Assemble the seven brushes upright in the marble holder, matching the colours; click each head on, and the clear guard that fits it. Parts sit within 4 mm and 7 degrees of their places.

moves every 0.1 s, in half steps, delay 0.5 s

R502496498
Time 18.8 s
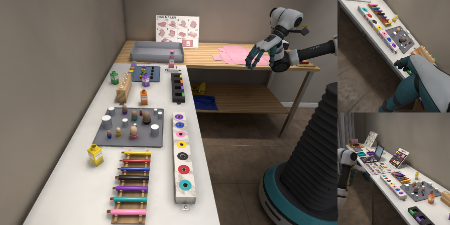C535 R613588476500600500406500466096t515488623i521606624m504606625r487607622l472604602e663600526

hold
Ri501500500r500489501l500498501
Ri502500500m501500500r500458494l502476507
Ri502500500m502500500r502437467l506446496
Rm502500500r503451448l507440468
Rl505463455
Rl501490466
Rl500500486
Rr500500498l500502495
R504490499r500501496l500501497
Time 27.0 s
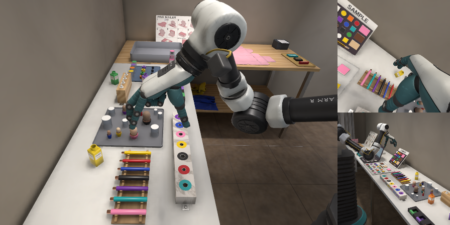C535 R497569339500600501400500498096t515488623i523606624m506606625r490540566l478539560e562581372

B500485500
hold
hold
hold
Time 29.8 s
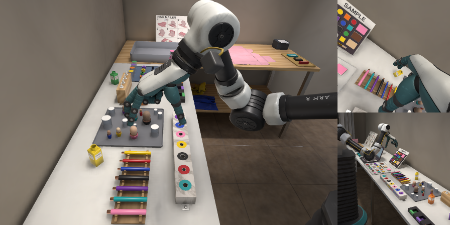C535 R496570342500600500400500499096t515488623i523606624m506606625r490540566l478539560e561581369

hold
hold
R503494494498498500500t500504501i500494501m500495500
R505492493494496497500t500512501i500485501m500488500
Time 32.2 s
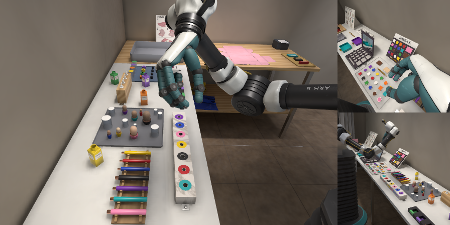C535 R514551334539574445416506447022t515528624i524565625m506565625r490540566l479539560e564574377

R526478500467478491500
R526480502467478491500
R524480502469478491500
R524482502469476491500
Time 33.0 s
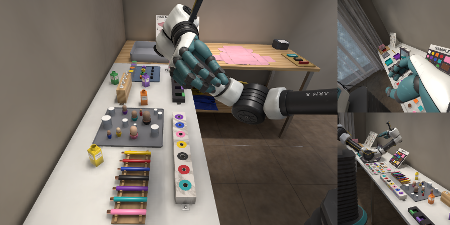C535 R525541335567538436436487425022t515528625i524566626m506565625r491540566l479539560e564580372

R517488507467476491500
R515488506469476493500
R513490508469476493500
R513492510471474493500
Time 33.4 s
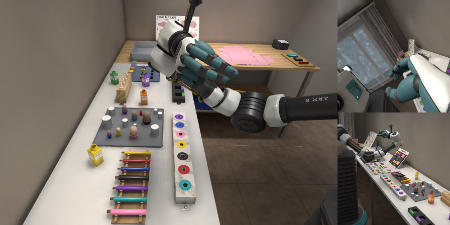C535 R530537336579519442448473419022t515528625i524566626m506565625r491540566l479539560e563585367

R510494512469474493500
R510494512468474495500
R508496513470474495500
R506498515470474495500
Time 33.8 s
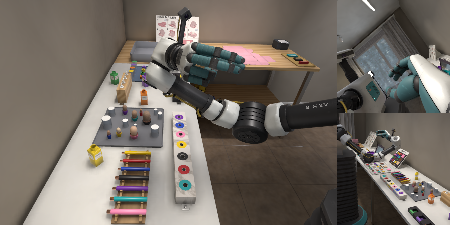C535 R533535339588503453459457420022t515528625i524566626m506565625r491540566l479539560e562589361

R502502514470474495500
R499504516470474497500
R499504516472472498500
R497506518472472500500
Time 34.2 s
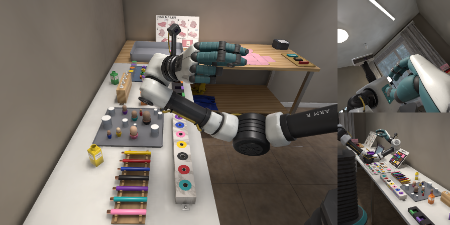C535 R535533343595490471471441424022t515528625i524566626m506565625r491540566l479539560e561594352

R495510519470472499500
R493512521470472499500
R491514521471472501500
R487516520471472501500
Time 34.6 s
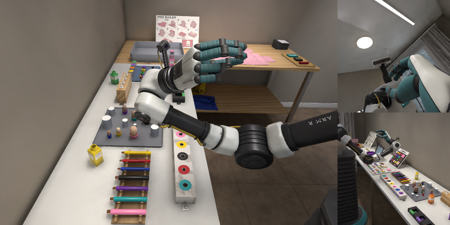C535 R535534347598483492482427434022t515528625i524566626m506565625r491540566l479539560e559596344

R484518522471474503500
R482520521471474503500
R482524523471472503500
R480526523471472505500
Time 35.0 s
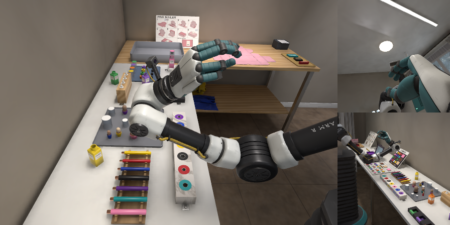C535 R533537353597483516493415448022t515528625i524566626m506565625r491540566l479539560e558598335

R476528524471472505500
R474530524470472507500
R472534524470474507500
R472534526470474507500
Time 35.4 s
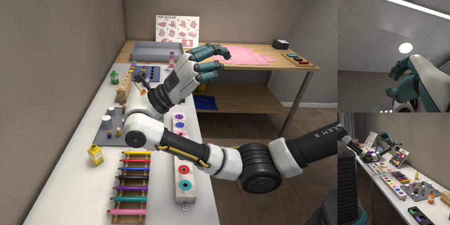C535 R529542359593490537503406467022t515528625i524566626m506565625r491540566l479539560e557598328

R470536525472474510500
R468538525470474509500
R466540525470474509500
R464542523470476511500
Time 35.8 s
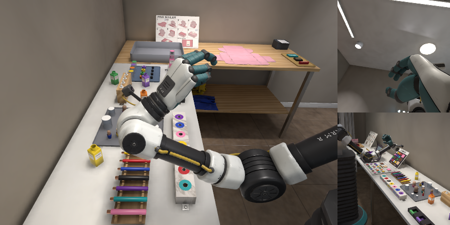C535 R523549365584503555511401489022t515528625i524566626m506565625r491540566l479539560e555596323

R462544522470476511500
R462546524470476511500
R462548524468476511500
R460548524468478513500
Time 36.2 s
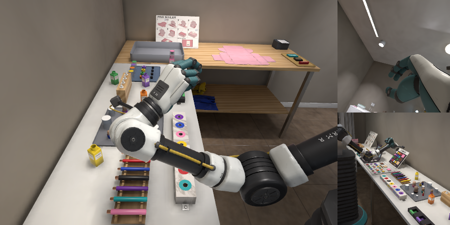C535 R516558371572521566517402512022t515528625i524566626m506565625r491540566l479539560e554595321

R460550522468478513500
R460552522468480513500
R460554520468480513500
R458554520468480513500
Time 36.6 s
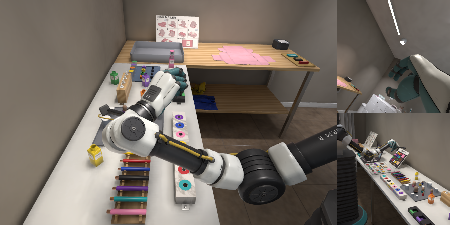C535 R507569377558540571520409536022t515528625i524566626m506565625r491540566l479539560e552593322

R461556518467480515500
R461558518467480515500
R463558518465480515500
R463560516466480513500
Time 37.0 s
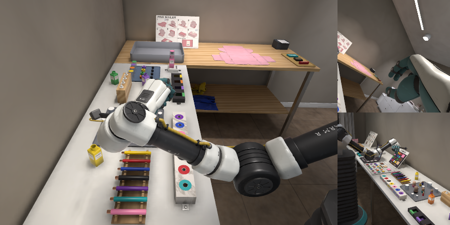C535 R497582382544561566520422559022t515528625i524566626m506565625r491540566l479539560e551591327

R465562515466480513500
R468564513465482515500
R468566513465482515500
R469572513465482515500
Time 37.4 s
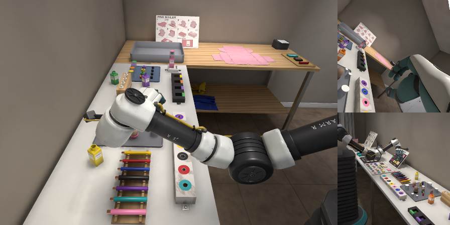C535 R488595385529578555517439577022t515528625i524566626m506565625r491540566l479539560e551590335

R472584512468484513500
R474590510468486513500
R481586505474488512500
R487570504480490509500
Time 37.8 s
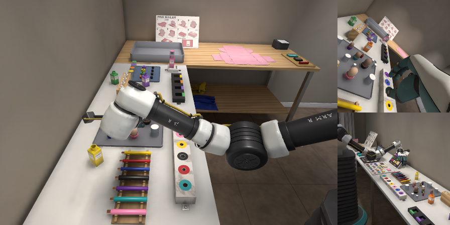C535 R481607388517590540511458590022t515528625i524566626m506565625r491540566l479539560e551588341

R496556501489494506500
R498538500493496503500
R501520496498498502500
hold
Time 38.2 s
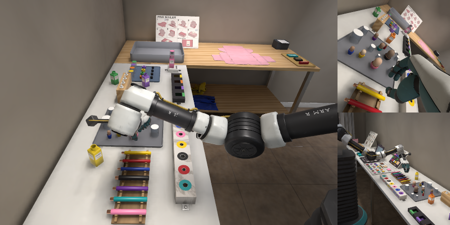C535 R473627390504599516502483599022t515528625i524566626m506565625r491540566l479539560e553586350

hold
R504496499
hold
hold
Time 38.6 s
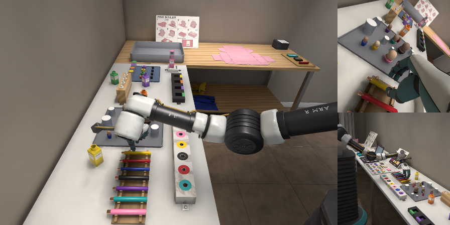C535 R471639390500600509499491600022t515528625i524566626m506565625r491540566l479539560e553586351

hold
hold
R503492496
hold
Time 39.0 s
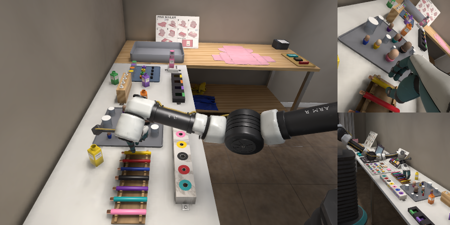C535 R471639390500600509499491600022t515528625i524566626m506565625r491540566l479539560e554586351

hold
R505494497
hold
R502496498
R502500498
R502512500500502500500
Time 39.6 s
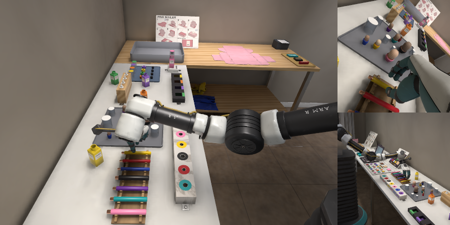C535 R471639390500600509499491600022t515528625i524566626m506565625r491540566l479539560e554586351

R502524502
R502530500
R502530498
R504526499
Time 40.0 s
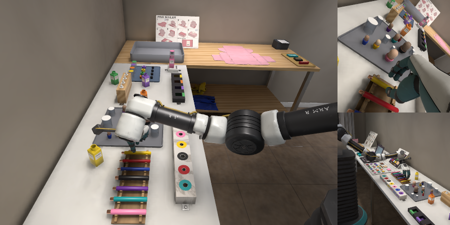C535 R472639390500600509499491600022t515528625i524566626m506565625r491540566l479539560e554587351

R504518499
R502506498
hold
hold
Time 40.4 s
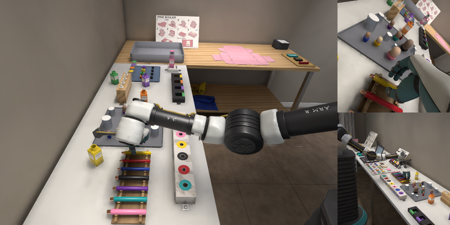C535 R471644390500600509500491600022t515528625i524566626m506565625r491540566l479539560e552585350

Rt500502500i500498500m500499500
Rt500506500i500494500m500496500
Rm500496500
Rt500505500i500494500m500495500
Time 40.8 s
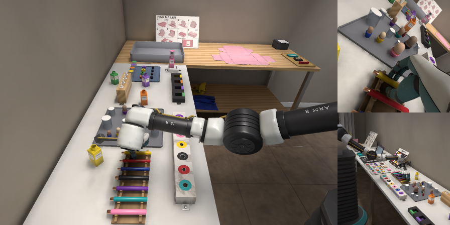C535 R471648391500600509500491600022t515528625i524566626m506565625r491540566l479539560e552585349

Rt500505500i500494500m500495500
Rt500500499i500499500m500495500
Rt500503499i499497499m500500499
Rt501508497i499496498m500499498r499500498l500500498
Rt501512497i499494498m500497498r500500497l500500497
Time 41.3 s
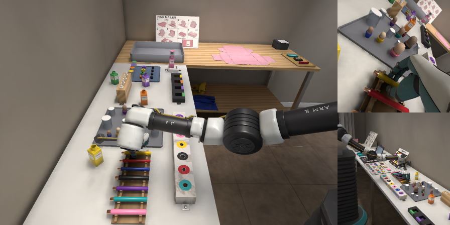C535 R471648391500600509500491600013t515533625i524560626m506562625r491540566l479539560e552585349

R502490498r500500497
R502480498t501510497r500500497l501500497
R504472499r500500497
R504464499r500500497l501501498
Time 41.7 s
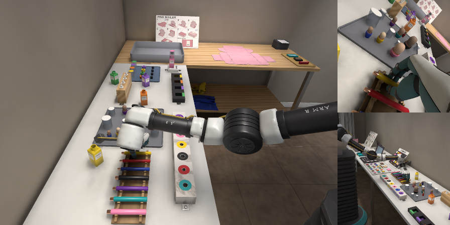C535 R471648391500600509500491600011t515533625i524559626m506559625r491540566l479539560e552585350

R506458499501500504500r500500497l500500498
R506454499504502511500
R514458498507504521500r500501497l500500498
R521466497509504530500
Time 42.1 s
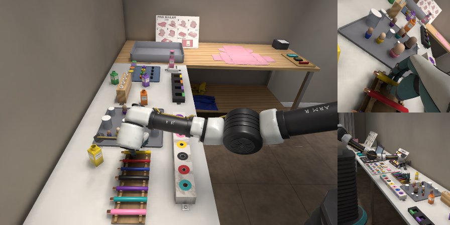C535 R471646391500600509500491600009t515535624i524558626m506560625r490540562l479539556e552585350

R529476499510504536500
R531480499512504538500r499501499l500501499
R535484497512504538500
R537486498510504538500
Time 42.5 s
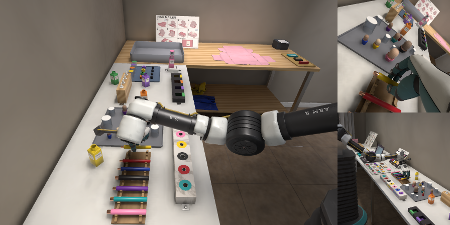C535 R472638391495599511501489599009t515535624i524558626m506560625r491540559l479539554e558591352

R539488498508502538500r500501499l500501499
R540488500508500540500
R544488501506500539500
R548488504506500539500
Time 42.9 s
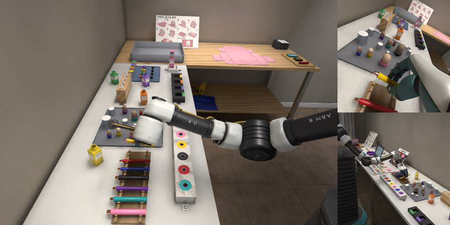C535 R476634391474595517506484598009t515535624i524558626m506560625r490541557l479540552e569599356

R550486504504498539500
R550484506502496539500
R552484506500496540500
R553484509500496540500
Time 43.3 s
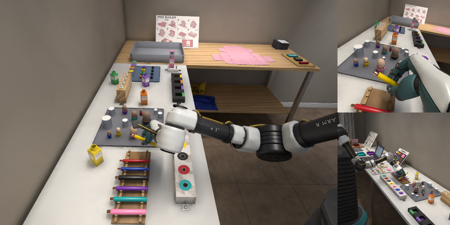C535 R483631391446581524514480597009t515535624i524558626m506560625r490542556l478541551e589606363

R553482509498494538500
R553480511498494538500
R553482513496492538500
R553484513496492540500
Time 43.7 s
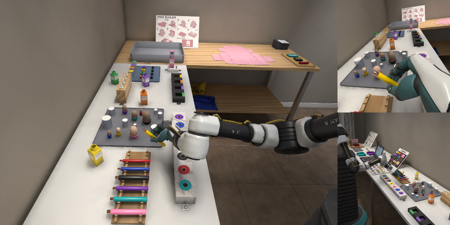C535 R493628393425562524517483597009t515535624i524558626m506560625r490542556l478541551e606604372

R551486512494490538500
R551488512494490538500
R548494514494490536500
R544504513493490533500
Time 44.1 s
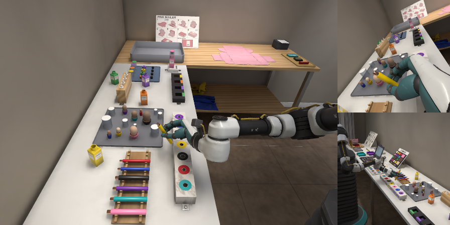C535 R503624395410540520517490598009t515535624i524558626m506560625r490542556l478541551e620596382

R535518510494492525500
R520528503495494515500
R510526500
hold
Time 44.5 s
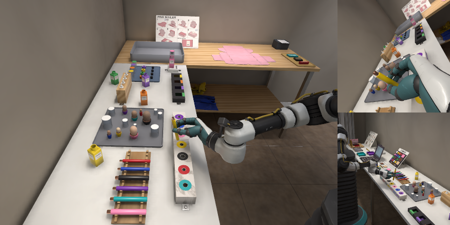C535 R514621398402515512511498599009t515535624i524558626m506560625r490542556l478541551e629587387

hold
hold
hold
R496498499
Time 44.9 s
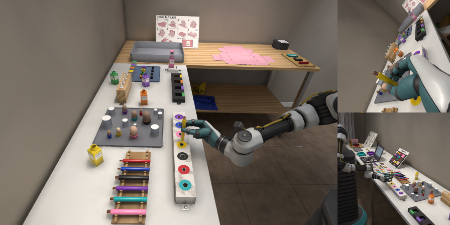C535 R520625399400500506506503600009t515535624i524558626m506560625r490542556l478541551e635590384

R494498499
hold
hold
hold
R496506497
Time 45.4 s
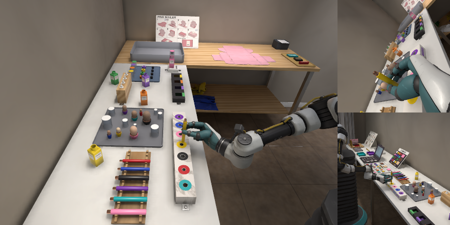C535 R520626400400500506506503600009t515535624i524558626m506560625r490542556l478541551e635590384

R494516497
R496522497
R498520498
R500512498
hold
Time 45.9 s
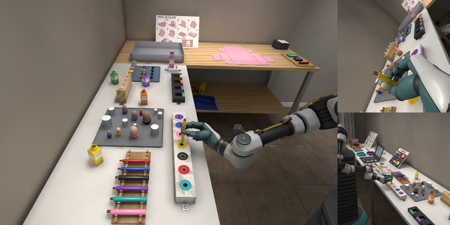C535 R519627400400500506506503600009t515535624i524558626m506560625r490542556l478541551e634591383

hold
R498506498
R498514498
R498520498
